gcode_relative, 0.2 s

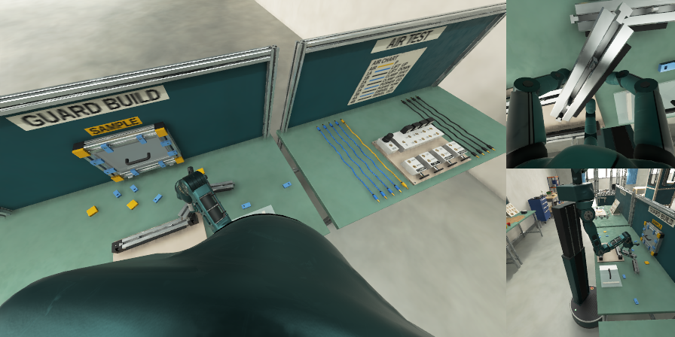R 313 324 120, 1 -1 -100, -20 -98 1, 58, tips 0 -44 153, 29 17 151, -29 17 151. Base. Camera 97 16 842, 52 12 -85, 22 -97 0

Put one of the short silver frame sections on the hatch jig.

G91 G1 X-50.6 Y30.6 Z0.5 A0.2 B0.2 C7.4 S42.4
